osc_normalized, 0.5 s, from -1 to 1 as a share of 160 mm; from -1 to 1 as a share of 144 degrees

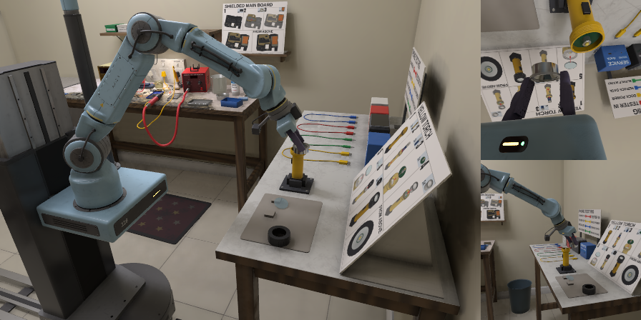R 689 136 171, 53 13 -84, -24 97 0, 44. Base. Camera 849 -721 533, -33 84 -44, 94 35 -4

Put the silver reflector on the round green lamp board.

[-0.112, 0.352, -0.092, 0.000, 0.000, 0.012, 0.01, 0.000, 0.000, 0.000]
